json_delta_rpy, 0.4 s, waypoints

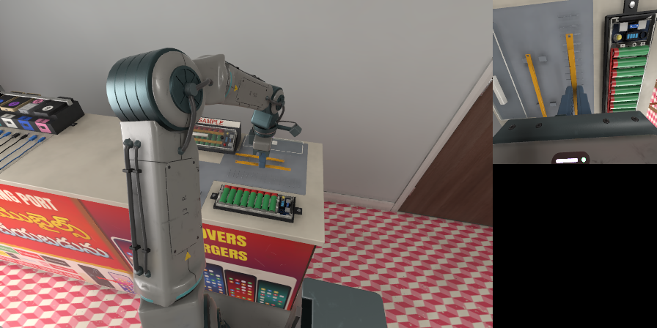R 15 -496 71, 1 0 -100, 0 100 0, 7. Base. Head -77 42. Camera -58 69 583, 16 -72 -68, -98 -22 0

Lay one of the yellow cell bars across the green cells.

{"arm": {"position": {"x": 15.6, "y": 95.7, "z": -0.4}, "rotation": {"roll": 0.4, "pitch": 0.0, "yaw": 0.0}, "grip": 0.00}}
